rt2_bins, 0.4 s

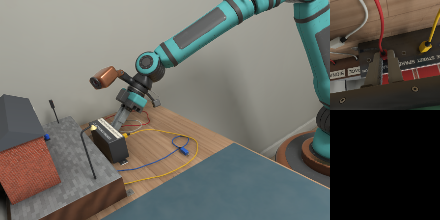R 856 413 50, 48 56 -68, -75 66 0, 11. Base. Camera 477 1042 403, 28 -87 -41, -96 -25 -14

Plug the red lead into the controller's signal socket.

0 129 128 128 128 128 128 255 128 128 128
